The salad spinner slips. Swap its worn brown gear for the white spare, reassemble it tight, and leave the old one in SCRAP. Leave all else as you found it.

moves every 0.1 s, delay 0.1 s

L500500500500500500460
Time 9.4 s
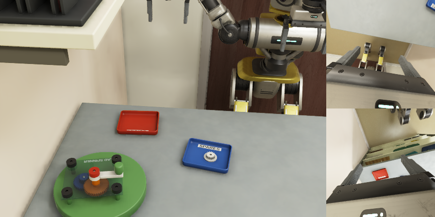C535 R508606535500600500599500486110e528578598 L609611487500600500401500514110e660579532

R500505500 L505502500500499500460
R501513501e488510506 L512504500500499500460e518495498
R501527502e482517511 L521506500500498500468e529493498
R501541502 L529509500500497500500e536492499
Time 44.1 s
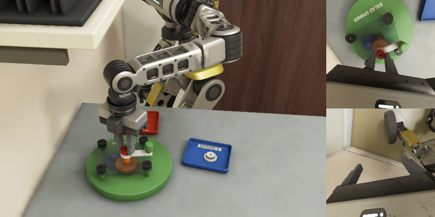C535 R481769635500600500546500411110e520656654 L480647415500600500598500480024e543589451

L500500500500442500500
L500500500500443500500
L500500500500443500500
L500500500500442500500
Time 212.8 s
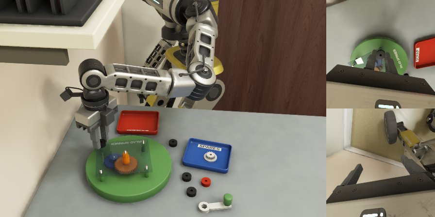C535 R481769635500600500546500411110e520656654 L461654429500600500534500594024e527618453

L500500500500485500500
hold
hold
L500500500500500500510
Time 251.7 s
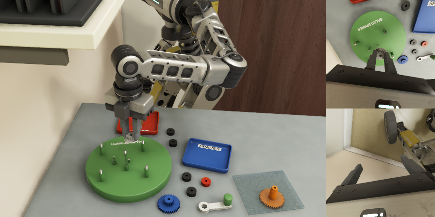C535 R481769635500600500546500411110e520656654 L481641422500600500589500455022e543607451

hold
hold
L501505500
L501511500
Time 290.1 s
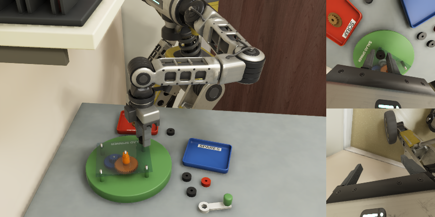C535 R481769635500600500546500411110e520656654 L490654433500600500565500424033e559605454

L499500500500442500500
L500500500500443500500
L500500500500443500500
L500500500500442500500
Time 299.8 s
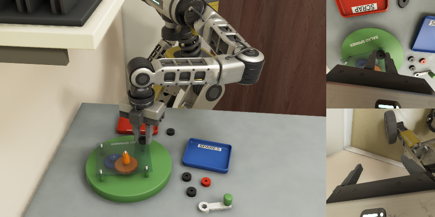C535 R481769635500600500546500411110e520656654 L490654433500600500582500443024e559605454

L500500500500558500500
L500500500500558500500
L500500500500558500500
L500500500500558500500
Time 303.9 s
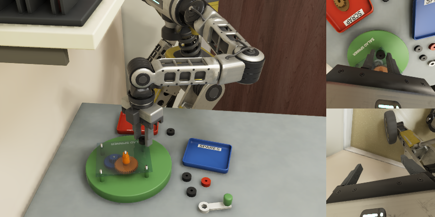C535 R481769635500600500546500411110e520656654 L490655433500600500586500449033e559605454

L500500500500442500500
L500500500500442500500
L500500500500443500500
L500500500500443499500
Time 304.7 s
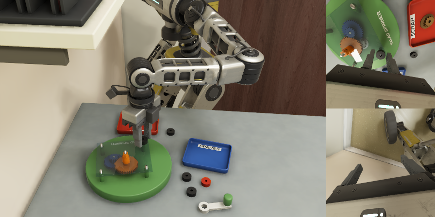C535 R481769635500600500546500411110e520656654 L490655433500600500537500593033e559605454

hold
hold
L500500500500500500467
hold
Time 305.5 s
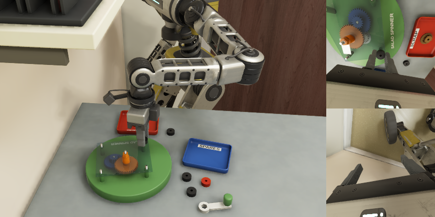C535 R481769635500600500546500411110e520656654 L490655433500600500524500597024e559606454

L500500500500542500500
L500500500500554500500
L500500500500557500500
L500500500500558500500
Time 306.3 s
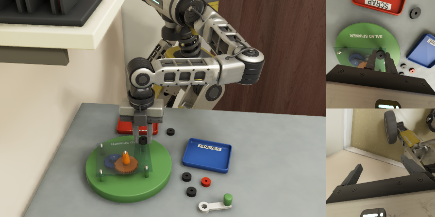C535 R481769635500600500546500411110e520656654 L490655433500600500596500472024e559605454

L500500500500557500500
L500500500500558500500
L500500500500558500500
L500500500500558500500
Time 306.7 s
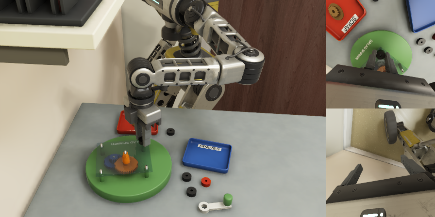C535 R481769635500600500546500411110e520656654 L490655433500600500530500405024e559605454

L500500500500558500500
L500500500500557500500
L500500500500557500500
L500500500500558500500
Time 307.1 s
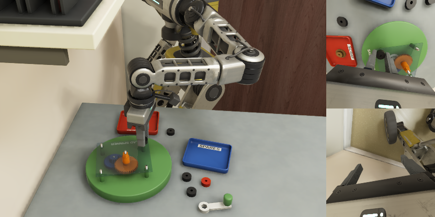C535 R481769635500600500546500411110e520656654 L490655433500600500456500410024e559605454

L500500500500558500500
L500500500500557500500
L500500500500557500500
L500500500500558500500
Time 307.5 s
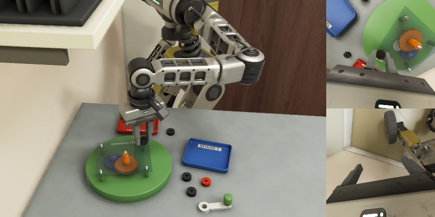C535 R481769635500600500546500411110e520656654 L490655433500600500403500476024e559605454

L500500500500558500500
L500500500500558500500
L500500500500556500500
L500500500500538500500
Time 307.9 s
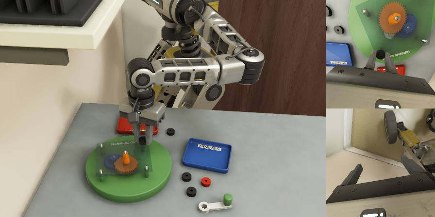C535 R481769635500600500546500411110e520656654 L490655433500600500419500558024e559605454

L500500500500515500500
hold
hold
L500500500500500500510
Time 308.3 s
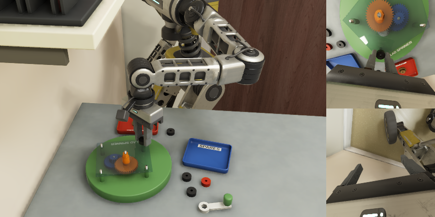C535 R481769635500600500546500411110e520656654 L490655433500600500427500569024e559605454

L500500500500500500509
hold
hold
L500500500500491500500
L500500500500469500500
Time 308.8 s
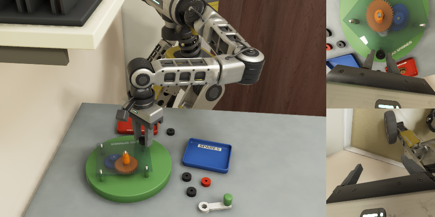C535 R481769635500600500546500411110e520656654 L490655433500600500424500565033e559605454

L500499500500450500500
L500499500500443500500
L500500500500443500500
L500500500500443500500
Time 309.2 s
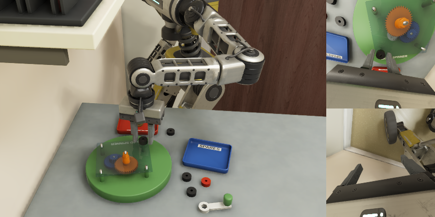C535 R481769635500600500546500411110e520656654 L490655433500600500400500490033e559606454

L500500500500442500500
L500500500500442500500
L500500500500442500500
L500500500500443500500
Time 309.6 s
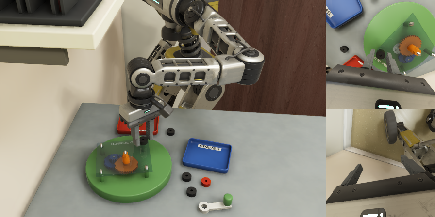C535 R481769635500600500546500411110e520656654 L490655433500600500435500424033e559606454

L500500500500443500500
L500500500500442500500e502497500
L500500500500442500500
L500500500500443500500
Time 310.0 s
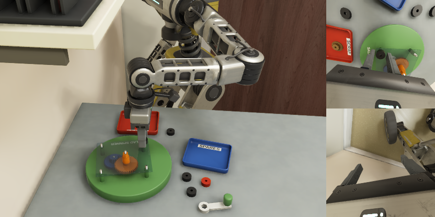C535 R481769635500600500546500411110e520656654 L490655433500600500527500404033e559605454

L500500500500443500500
L500500500500442500500
L500500500500442500500
L500500500500443500500
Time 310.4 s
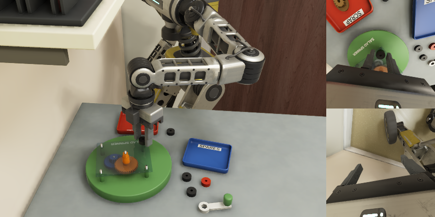C535 R481769635500600500546500411110e520656654 L490655433500600500591500459033e559605454

L500500500500443500500
L500500500500442500500
L500500500500442500500
L500500500500443500500
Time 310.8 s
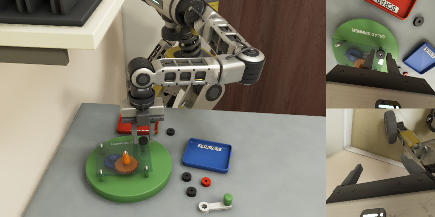C535 R481769635500600500546500411110e520656654 L490655433500600500594500533033e559605454

L500500500500443500500
L500500500501442500500
L500500500501451500500
L500500500500474500500
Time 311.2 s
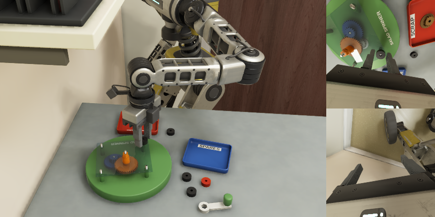C535 R481769635500600500546500411110e520656654 L490655433500600500537500593033e559606454

hold
L500500500500499500500
hold
hold
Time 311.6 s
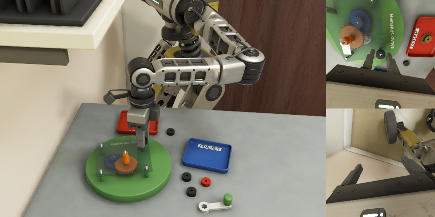C535 R481769635500600500546500411110e520656654 L490655433500600500523500597033e559606454

L500500500500500500467
hold
hold
hold
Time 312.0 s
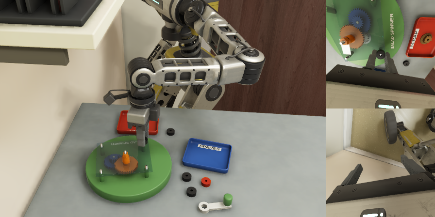C535 R481769635500600500546500411110e520656654 L490655433500600500523500597024e559606454

L500500500500509500500
L500500500500532500500
L500500500500550500500
L500500500500556500500
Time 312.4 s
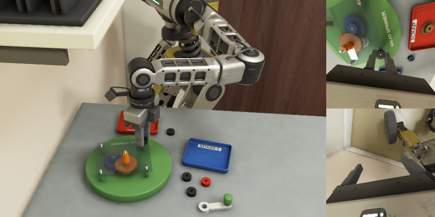C535 R481769635500600500546500411110e520656654 L490655433500600500569500572024e559606454

L500500500500558500500
L500500500500558500500
L500500500500557500500
L500500500500557500500
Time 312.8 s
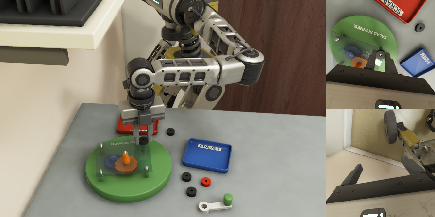C535 R481769635500600500546500411110e520656654 L490655433500600500600500494024e559606454

L500500500500558500500
L500501500500558500500
L500501500500558500500
L500501500500558500500
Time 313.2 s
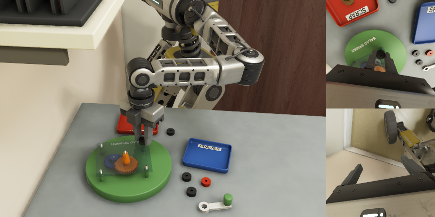C535 R481769635500600500546500411110e520656654 L490655433500600500567500426024e559606454

L500501501500558501500
L500501500500557501500
L500501500500557500500
L500501500500558500500
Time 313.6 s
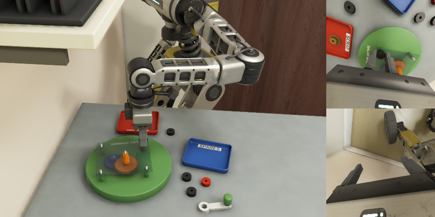C535 R481769635500600500546500411110e520656654 L490655433500600500487500401024e559606454

L500501500500557500500
L500501500500553500500
L500502500500548500500
L500503500500543500500
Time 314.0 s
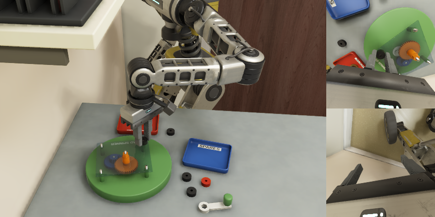C535 R481769635500600500546500411110e520656654 L490655433500600500420500440024e559606454

L500503500500539500500
L500503500500536500500
L500503500500532500500
L500503500500528500500
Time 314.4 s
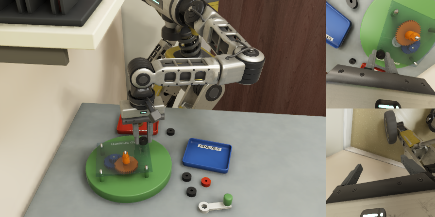C535 R481769635500600500546500411110e520656654 L490655433500600500400500494024e559605454

L500503500500522500500
L500503501500512499500
hold
hold
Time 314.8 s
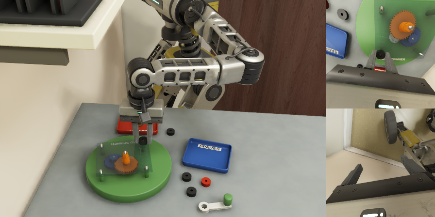C535 R481769635500600500546500411110e520656654 L490655433500600499400500508024e559606454

L500500500500500500500
hold
hold
hold
L500500500500500500514
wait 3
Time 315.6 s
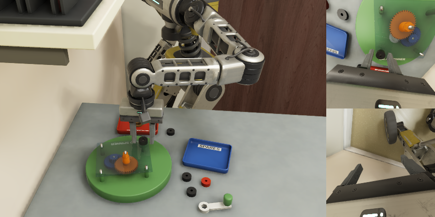C535 R481769635500600500546500411110e520656654 L490655433500600500400500508038e559606454

L500499500
L500493500501501500500
L500485500501497500500
L500477499500481500500
L504474496500465500500
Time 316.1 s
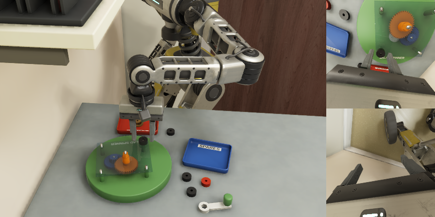C535 R481769635500600500546500411110e520656654 L490650433500600500400500503038e558605454

L512479488500455500500
L520487480500451500500
L525495474500450500500
L528499471500450500500
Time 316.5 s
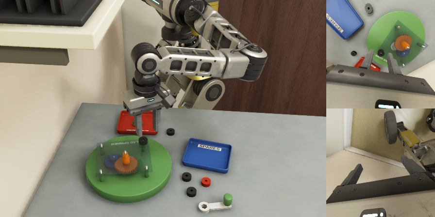C535 R481769635500600500546500411110e520656654 L498642425500600500427500432038e562600455

L529500470500451499500
L529500470500451499500
L529501470500450500500
L529501470499450500500
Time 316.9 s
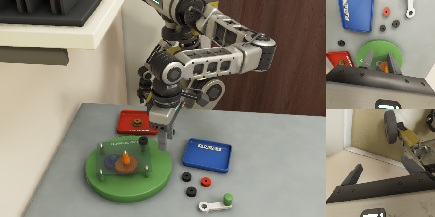C535 R481769635500600500546500411110e520656654 L509642414500600501485501401038e567595457

L526504473499451500500
L523510477500451500500
L517518483500450500500
L511525488500451499500
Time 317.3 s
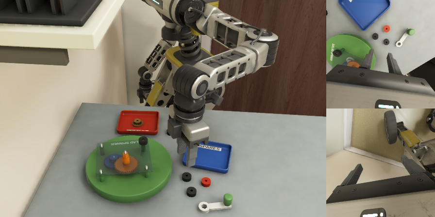C535 R481769635500600500546500411110e520656654 L520646402499600500557501418038e567595457

L506530494500454499500
L502531498499460500500
L500523500499471500500
L500515500500482500500
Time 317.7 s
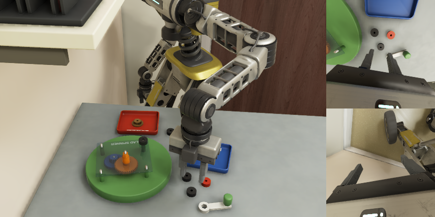C535 R481769635500600500546500411110e520656654 L522659400500600500596500473038e567596457

L500507500500491500500
L500502500
hold
hold
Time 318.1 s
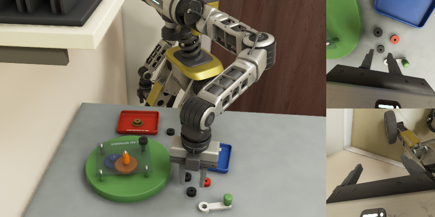C535 R481769635500600500546500411110e520656654 L522661400500600500598500481038e567596457

L500504500
L500508500
L500515501
L500519501
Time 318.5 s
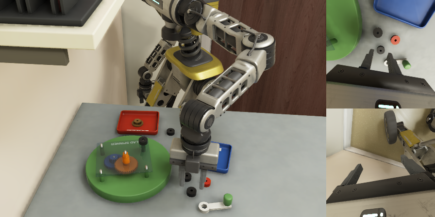C535 R481769635500600500546500411110e520656654 L523665400500600500598500480038e566597456

L500516501
L500511501
L500505500
hold
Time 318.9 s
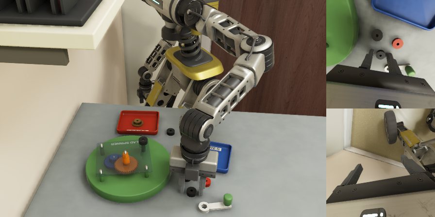C535 R481769635500600500546500411110e520656654 L522670401500600500598500480038e566599456

L500500500
L500500500
L500500500500500500462
hold
hold
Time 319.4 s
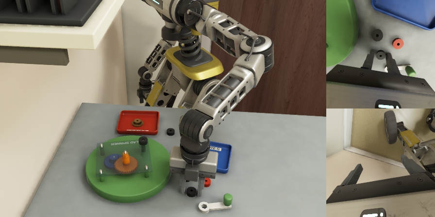C535 R481769635500600500546500411110e520656654 L522670401500600500598500480024e566599456

hold
L500498500
L500492500500499500500
L500483500500495500500
L500468500500483500500
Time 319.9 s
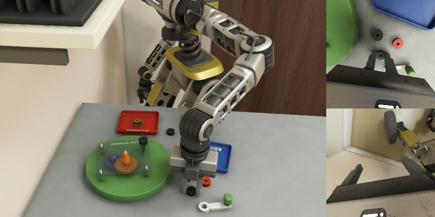C535 R481769635500600500546500411110e520656654 L522667401500600500598500482024e566597456

L498456500500470500500
L492450500500461500500
L482453501501455500500
L466469503501453500500
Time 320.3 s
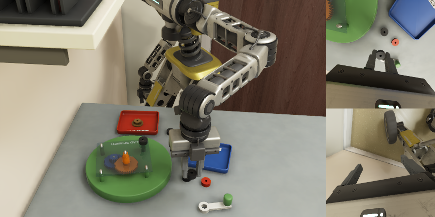C535 R481769635500600500546500411110e520656654 L520648401500600499596501530024e565598456

L450486504501454499500e455533487
L441496504500456499500e445529489
L439498505499458499500e444519493
L440501506500458500500e446508496
